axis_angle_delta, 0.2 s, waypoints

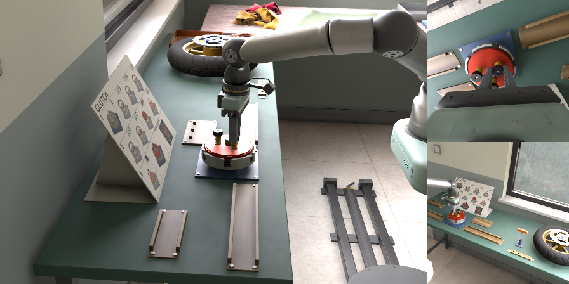R 601 129 104, 0 0 -100, 22 98 0, 23. Base. Camera 586 1380 700, 5 -90 -44, -100 -6 2

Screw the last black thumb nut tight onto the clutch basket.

position: 0.0 -0.1 0.1; rotation: -0.43 0.90 0.08 0.1; gripper: 3.3
base: 0.0 0.1 0.0
